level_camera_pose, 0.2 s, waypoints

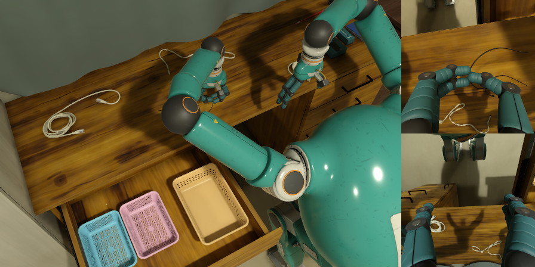R 284 873 746, 0 100 0, -89 0 -46, 126, tips 0 -75 146, 12 74 147, -12 74 147. L 8 971 806, 0 100 0, -96 0 -29, 0, tips 0 8 130, 12 -4 131, -12 -4 131. Camera 1159, -3 82 57, 100 4 0
R571718437500600500411500454126t500500500i500500500m500500500 L502743451500600500404500471000t500500500i500500500m500500500

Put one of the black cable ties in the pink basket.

L501740451500600500404500471000t500496498i500503498m500503498
